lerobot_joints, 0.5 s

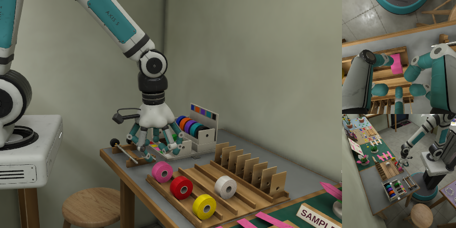R joints -4 2 136 2 38 -43, 432 33 84, 8 3 -100, 70 71 8, 59, tips 0 -31 144, 25 -8 109, 16 22 109, -32 45 147, -26 -9 108. Torso joints 593. Base. Camera 300 -808 448, 19 94 -28, 98 -18 4
{"j1.pos": -3.9, "j2.pos": 1.7, "j3.pos": 135.7, "j4.pos": 2.4, "j5.pos": 37.8, "j6.pos": -43.1, "grip.pos": 38, "thumb_x.pos": 0.0, "thumb_y.pos": -30.7, "thumb_z.pos": 143.8, "index_x.pos": 25.3, "index_y.pos": -7.9, "index_z.pos": 108.6, "middle_x.pos": 15.5, "middle_y.pos": 22.1, "middle_z.pos": 108.7, "ring_x.pos": -32.4, "ring_y.pos": 44.7, "ring_z.pos": 146.9, "little_x.pos": -25.5, "little_y.pos": -8.7, "little_z.pos": 108.3, "t1.pos": 593.3, "forward.pos": 0.0, "left.pos": 0.0, "turn_left.pos": 0.0}

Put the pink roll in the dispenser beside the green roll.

{"j1.pos": -4.0, "j2.pos": 7.5, "j3.pos": 137.0, "j4.pos": 2.9, "j5.pos": 30.7, "j6.pos": -43.5, "grip.pos": 38, "thumb_x.pos": 0.0, "thumb_y.pos": -30.6, "thumb_z.pos": 143.6, "index_x.pos": 25.4, "index_y.pos": -8.0, "index_z.pos": 108.5, "middle_x.pos": 15.8, "middle_y.pos": 21.6, "middle_z.pos": 108.9, "ring_x.pos": -32.9, "ring_y.pos": 44.6, "ring_z.pos": 146.4, "little_x.pos": -25.6, "little_y.pos": -8.8, "little_z.pos": 108.2, "t1.pos": 593.4, "forward.pos": 0.0, "left.pos": 0.0, "turn_left.pos": 0.0}
